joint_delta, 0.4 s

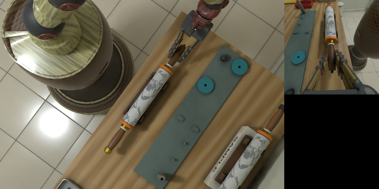R joints -43 29 21 102 -31 62 -21, 420 194 66, -2 -64 -77, -100 4 0, 26. Torso joints 245. Base. Camera 467 -99 1352, -6 7 -100, 83 56 -1

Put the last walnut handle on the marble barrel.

R506495502507495495499520 B500500500
